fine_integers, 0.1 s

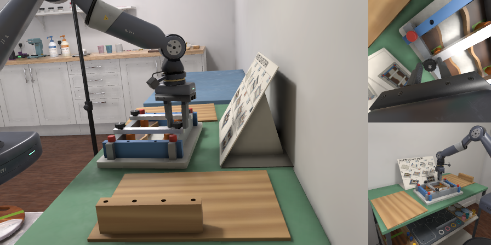R 584 212 96, 0 0 -100, -97 25 0, 40. Base. Camera 788 -715 379, -19 94 -28, 98 18 -7
58448,21206,9644,-19184,24866,-37,4013,0,0,0

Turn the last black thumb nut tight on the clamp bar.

58462,21232,9994,-19131,24891,-50,4013,2,-2,1
